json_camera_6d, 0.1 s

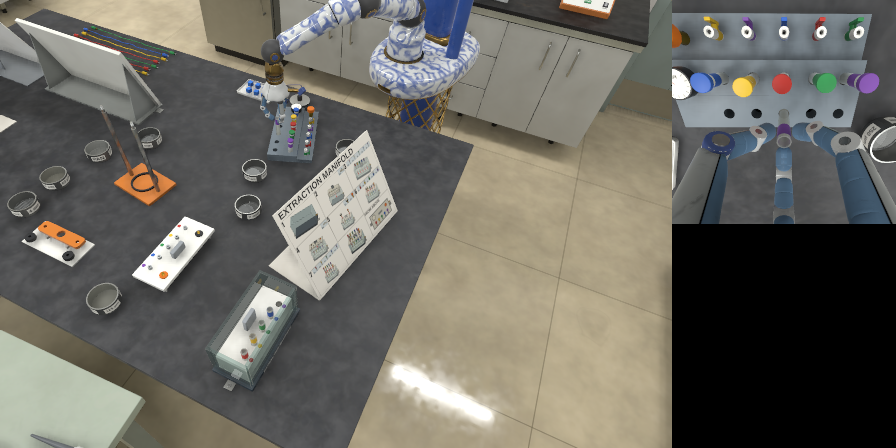R -209 -383 1604, -4 63 78, -55 63 -54, 21, tips 0 -19 147, 16 9 147, -16 9 147. Base. Camera 1924, 4 -63 -78
{"arm": {"position": [-0.209, -0.383, 1.604], "rotation": [0.835, 0.447, -0.321, -0.549, 0.635, -0.544], "gripper": 0.021, "thumb": [0.000, -0.019, 0.147], "index": [0.016, 0.009, 0.147], "middle": [-0.016, 0.009, 0.147]}, "base": [0.000, 0.000, 0.000]}

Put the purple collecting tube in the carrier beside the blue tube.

{"arm": {"position": [-0.209, -0.383, 1.605], "rotation": [0.835, 0.448, -0.320, -0.549, 0.634, -0.545], "gripper": 0.019, "thumb": [0.000, -0.016, 0.147], "index": [0.014, 0.008, 0.147], "middle": [-0.014, 0.008, 0.147]}, "base": [0.000, 0.000, 0.000]}
